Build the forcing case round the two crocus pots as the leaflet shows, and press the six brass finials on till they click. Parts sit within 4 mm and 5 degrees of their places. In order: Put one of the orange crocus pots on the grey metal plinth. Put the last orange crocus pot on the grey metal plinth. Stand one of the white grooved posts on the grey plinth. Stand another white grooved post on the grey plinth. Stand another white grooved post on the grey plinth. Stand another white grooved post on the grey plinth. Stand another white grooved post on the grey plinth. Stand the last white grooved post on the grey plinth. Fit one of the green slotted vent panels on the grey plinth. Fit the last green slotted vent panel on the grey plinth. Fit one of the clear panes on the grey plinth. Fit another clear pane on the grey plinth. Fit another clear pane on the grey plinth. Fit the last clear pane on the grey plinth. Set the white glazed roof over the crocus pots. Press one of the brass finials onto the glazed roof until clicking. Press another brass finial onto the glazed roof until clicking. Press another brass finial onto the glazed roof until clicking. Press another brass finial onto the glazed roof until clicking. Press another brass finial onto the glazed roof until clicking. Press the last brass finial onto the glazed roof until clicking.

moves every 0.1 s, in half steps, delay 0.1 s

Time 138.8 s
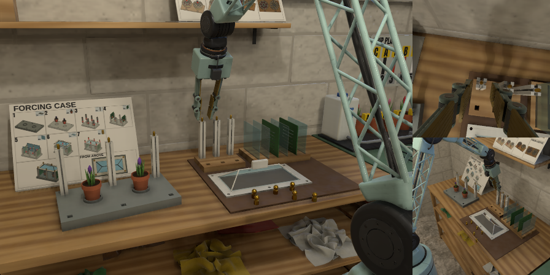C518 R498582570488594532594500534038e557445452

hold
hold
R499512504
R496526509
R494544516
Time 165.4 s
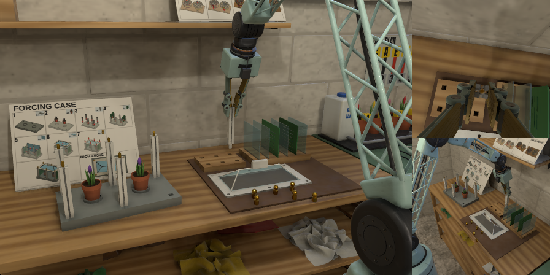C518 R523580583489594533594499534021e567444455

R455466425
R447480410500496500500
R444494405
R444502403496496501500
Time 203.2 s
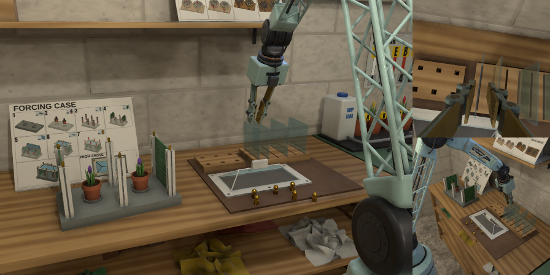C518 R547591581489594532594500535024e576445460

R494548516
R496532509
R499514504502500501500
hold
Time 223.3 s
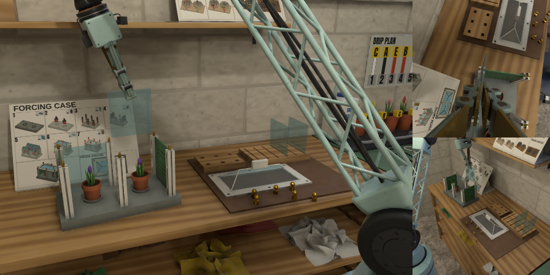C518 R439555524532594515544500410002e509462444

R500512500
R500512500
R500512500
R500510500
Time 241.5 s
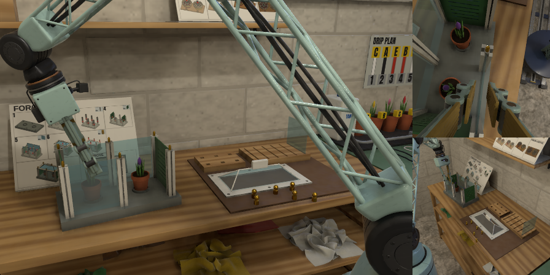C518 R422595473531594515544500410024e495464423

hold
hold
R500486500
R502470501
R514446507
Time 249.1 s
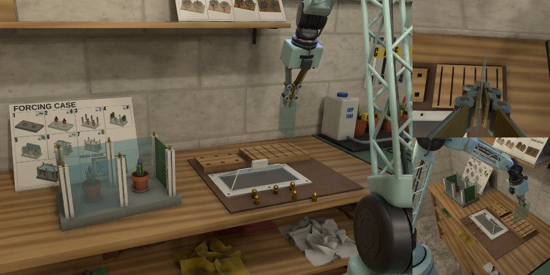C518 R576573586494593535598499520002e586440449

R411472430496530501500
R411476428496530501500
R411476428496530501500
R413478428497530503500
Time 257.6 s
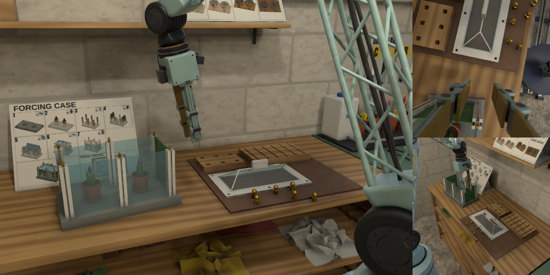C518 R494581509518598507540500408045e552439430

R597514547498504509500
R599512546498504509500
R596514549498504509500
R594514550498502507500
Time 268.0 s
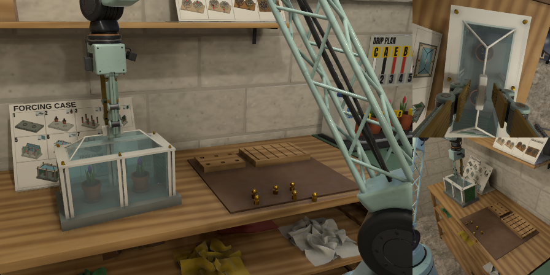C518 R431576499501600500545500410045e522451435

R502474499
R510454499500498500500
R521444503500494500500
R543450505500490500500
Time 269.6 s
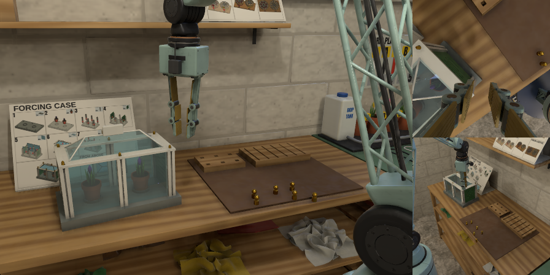C518 R488579502499600501593501464032e558436425

R591534501499462496500
R591536501501462498500
R590536503501462498500
R592536503501462496500
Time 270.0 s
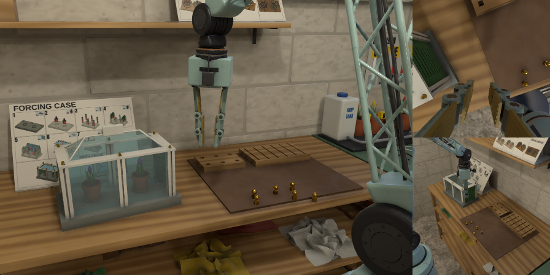C518 R507586502498600500600502492032e565434423

R590538505501462496500
R588544504501462496500
R587550502501462496500
R582564505501466496500
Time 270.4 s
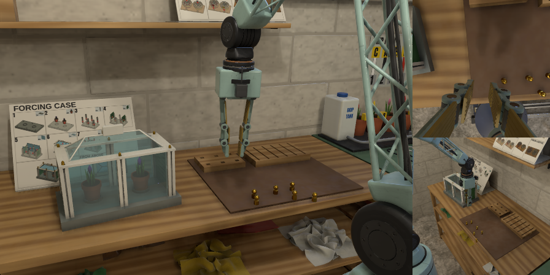C518 R526596503498600500598502520032e570434425

R576576505501470496500
R557582504503480495500
R537582501503488495500
R518564499
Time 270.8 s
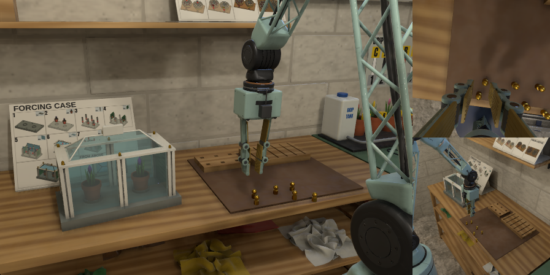C518 R538612503498600499594502535032e570436435

R507542502501498498500
R500518500
hold
hold
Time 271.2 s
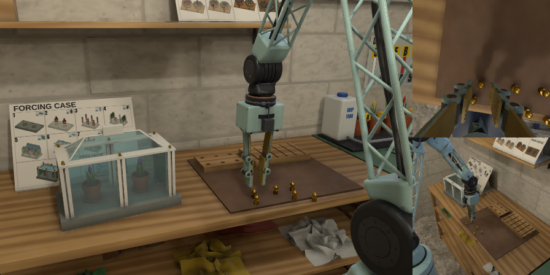C518 R539618504499600500593501536032e568438439

hold
hold
hold
R500510500
R500522500
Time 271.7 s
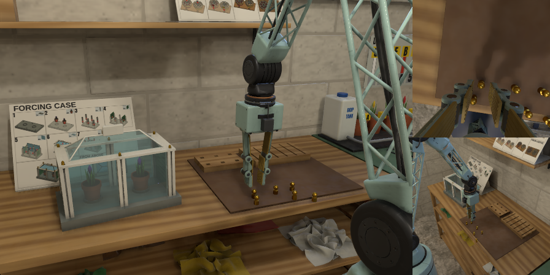C518 R539618504499600500593500536032e568438440

R500540500
R499548498499500498500
R499544498
R500528500502500499500
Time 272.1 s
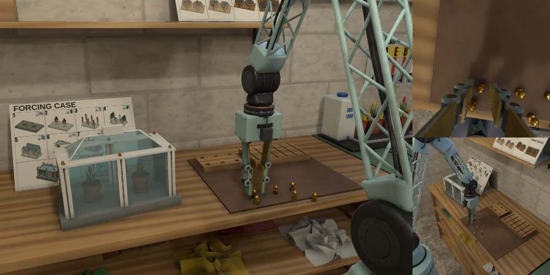C518 R539627504501600499593500536032e564442447

R502512499
hold
hold
R500500500500500500468
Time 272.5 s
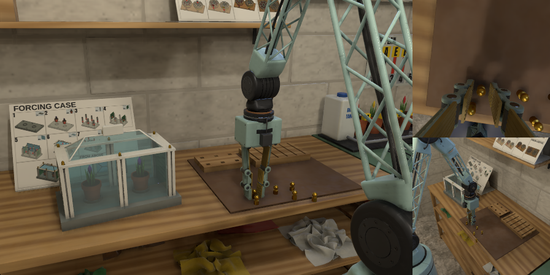C518 R539628504500600500593500536032e564442448

hold
hold
hold
hold
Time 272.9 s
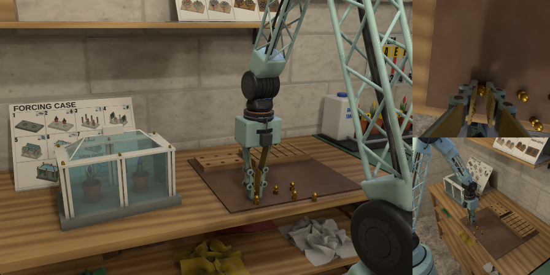C518 R539629504500600500593500536015e563442448

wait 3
R498486501
R496472501
R488448503
R475432509
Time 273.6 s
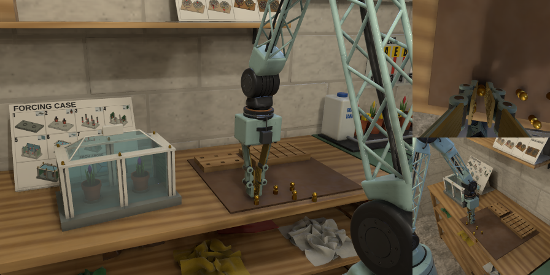C518 R538625504500600501593500536015e565440443

R454422514498498501500
R433424522
R418434528498496501500
R411442530
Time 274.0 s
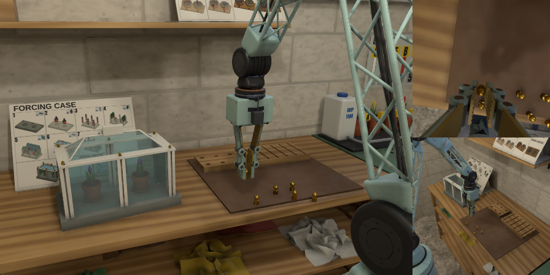C518 R528609507501600501593499537015e565437435

R407450533499496502500
R405452531
R403452534499496504500
R403454534
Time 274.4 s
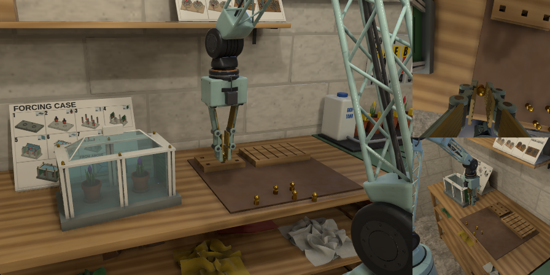C518 R509598513502600500592499539015e558439437

R403454534501496504500
R403454534
R406454535501496504500
R404454536
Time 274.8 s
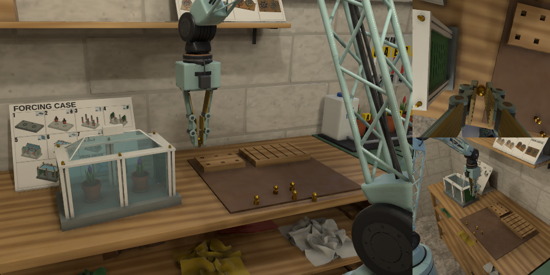C518 R489587520501600500591499541015e549442440

R404456536501496502500
R403458534
R405466533501498504500
R411476532501498504500
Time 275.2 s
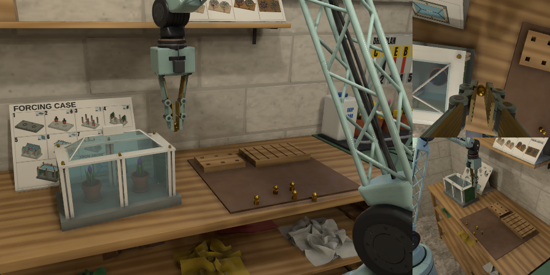C518 R470578527502600500590499543015e539448446

R430496527
R449514518
R473526509501500504500
R491526504
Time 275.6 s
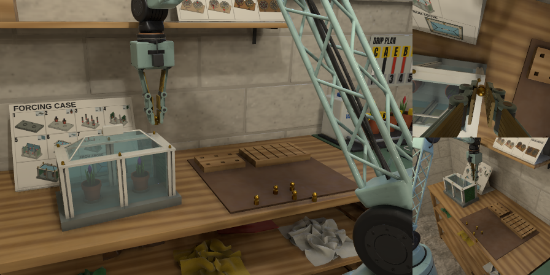C518 R457577532501600500590499544015e532453451

R499518502
hold
R500500500
hold
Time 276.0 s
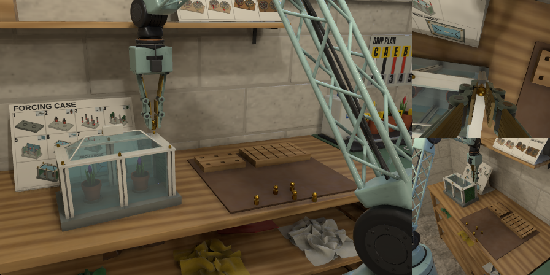C518 R456580532500600500590500544015e532453451

hold
R500504500
R502508499
R502510499
R502510499
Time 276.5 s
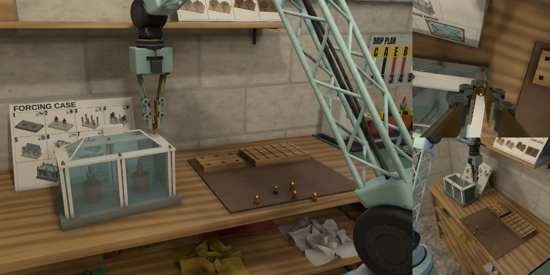C518 R456581532500600500590500544015e531453451

R500510500
R500510500
R500510500
R500510500
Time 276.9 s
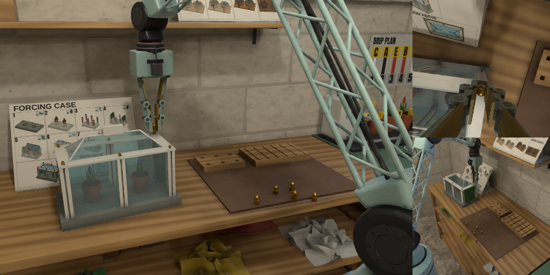C518 R456583532500600500590500544015e531454452

R500510500
R500510500
R500508500
R500508500
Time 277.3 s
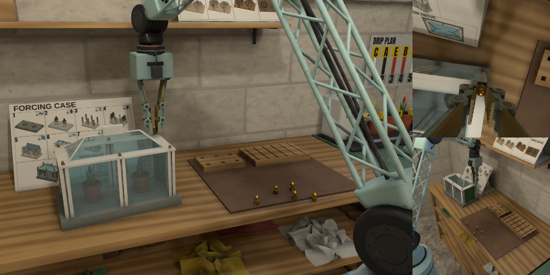C518 R456585532500600500590500544015e531454452

hold
hold
R500500500
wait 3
R500500500500500500517
hold
hold
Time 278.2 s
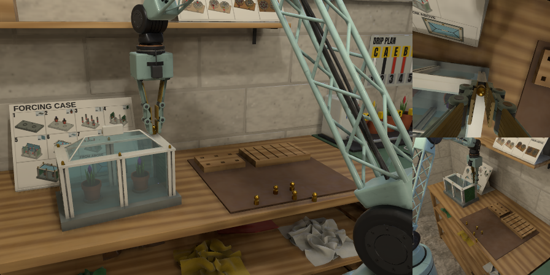C518 R456585532500600500590500544016e531454452

hold
hold
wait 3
R500492500
R502482499
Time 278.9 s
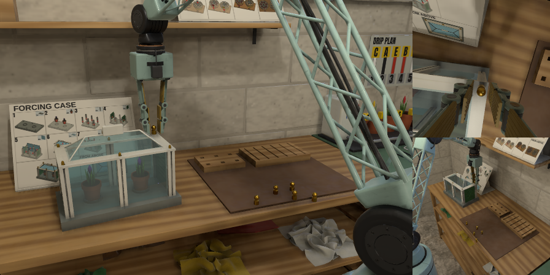C518 R456585532500600500590500544032e531454452

R511468493
R524460488
R545470474
R565488462
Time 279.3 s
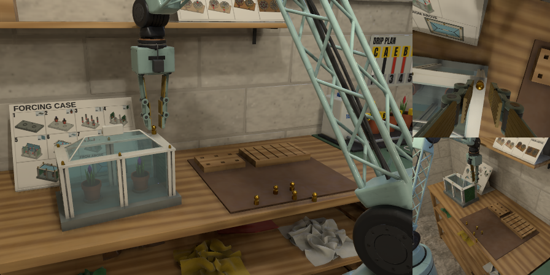C518 R460578530499600501590500544032e536450447

R580510452498500499500
R588522450
R593532451
R594534450
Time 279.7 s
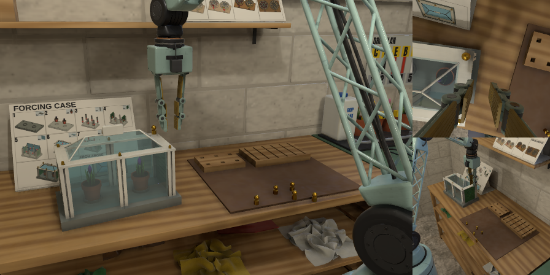C518 R476581521499600500590501544032e548442439

R594536450
R595538452
R596538456
R597538460
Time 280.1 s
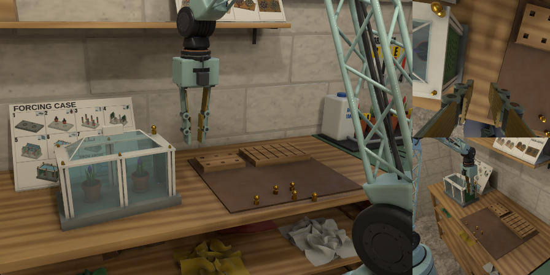C518 R496588510498600500590501544032e558437431

R598536462
R598536462
R598538462
R596544462
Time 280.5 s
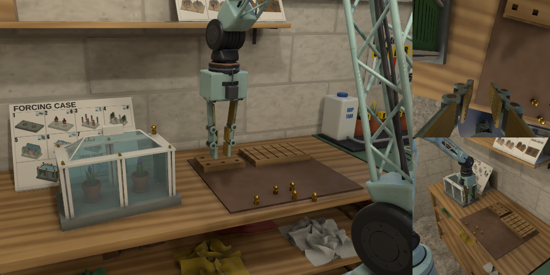C518 R516596502498600500590502544032e567434426

R592550463
R584558467
R568566476
R547568483
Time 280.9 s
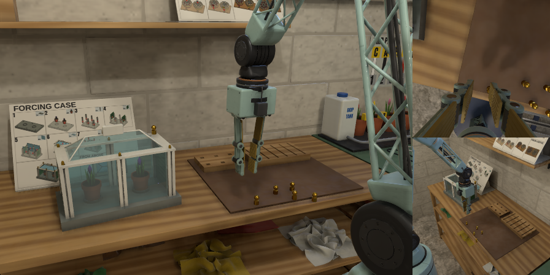C518 R535608495498600500590502544032e571434427

R525556491
R509538496
R500518500
hold
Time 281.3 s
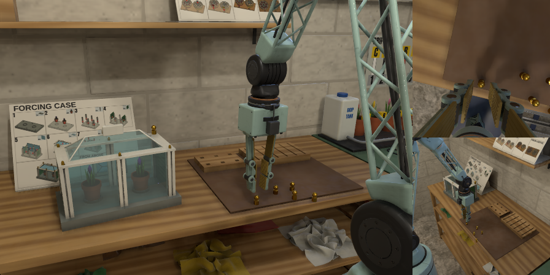C518 R540618493499600499590501544032e569436433

R500500500
hold
hold
R500508500
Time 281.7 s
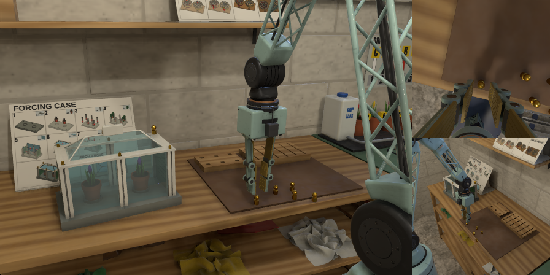C518 R540618493500600500590500544032e569436433

R498520501
R498536501
R500546500
R500540500
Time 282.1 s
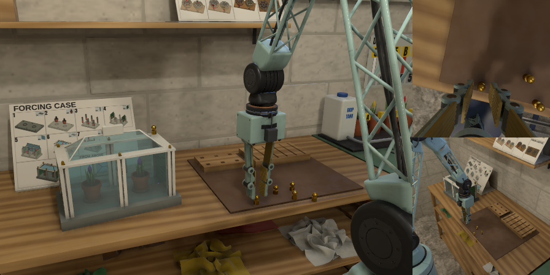C518 R539625493500600499590500544032e566439440

R500526500
R500512500
hold
hold
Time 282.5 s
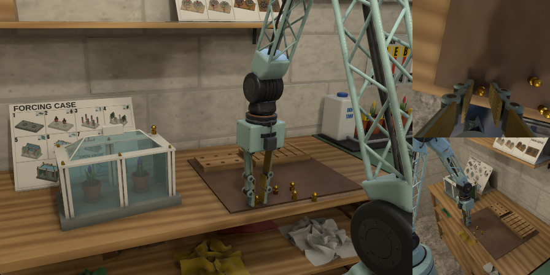C518 R539629493500600499590500544032e564440443

R499498498500500500468
hold
hold
hold
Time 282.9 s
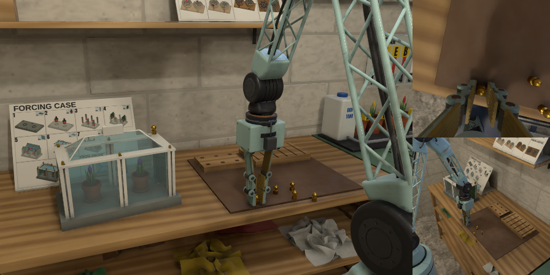C518 R539628493500600500590500544015e564440443

hold
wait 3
R500486500
R498470501
R488442501
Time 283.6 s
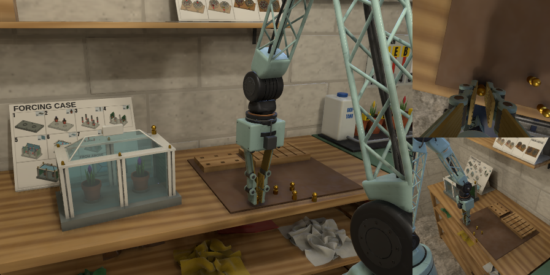C518 R539625493500600500590500544015e565439440

R474424503
R451410503
R431414504
R414424504
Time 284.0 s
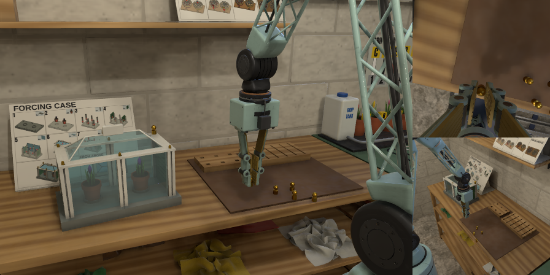C518 R530608494501600501590499544015e568434426

R406432506
R401438508
R399438508
R399440510
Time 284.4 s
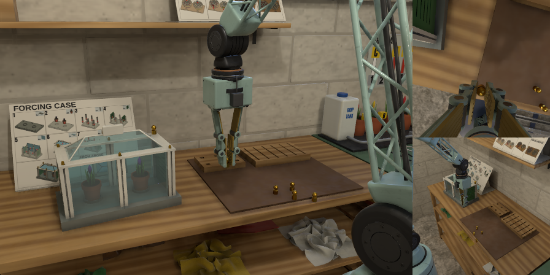C518 R510594495502600501590498544015e564434423

R399440510
R397440510
R399440508
R403448509
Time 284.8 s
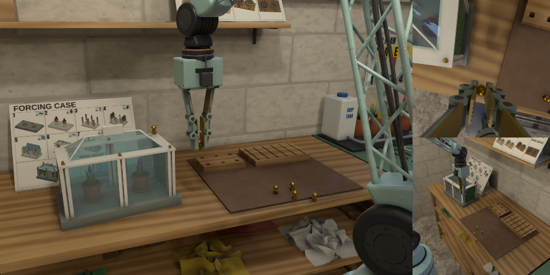C518 R490581497502600500590498544015e558435423

R407460508
R425484507
R448504505
R472522503
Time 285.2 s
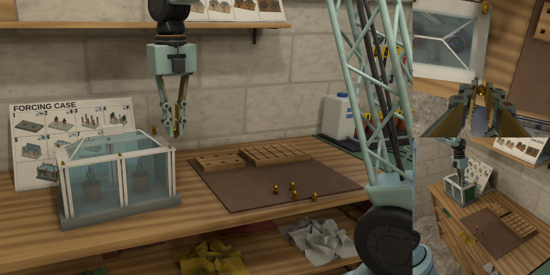C518 R475576498502600499590499544015e550438426

R488526501
R498520501
hold
hold
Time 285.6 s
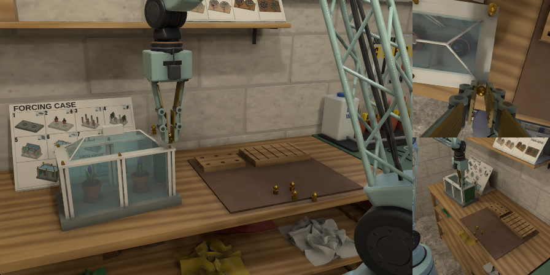C518 R473580498500600499590500544015e548439428

hold
R498502501
R498506501
R499508502
R501510502
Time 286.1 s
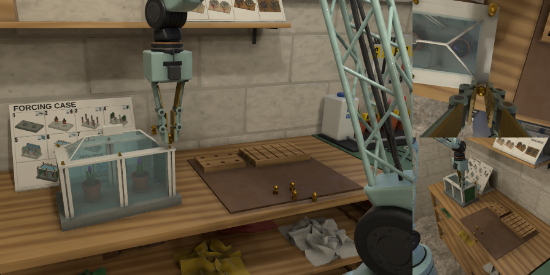C518 R473581498500600500590500544015e548439428

R500510500
R499510498502498499500
R500508500
R500508500
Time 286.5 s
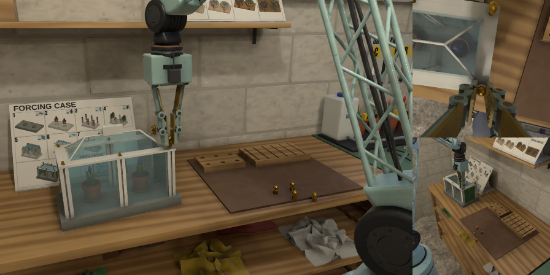C518 R473583498500600500589500545015e547439429

R500510500
R500510500
R500508500
hold
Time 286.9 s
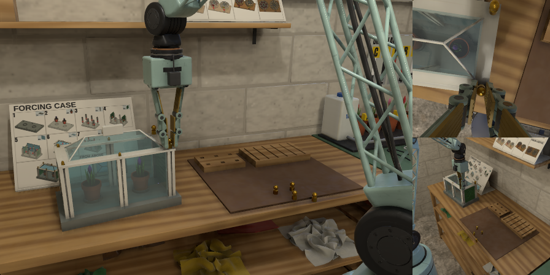C518 R473584499500600500589500545015e547440429

hold
R500500500
hold
hold
hold
R500500500500500500517
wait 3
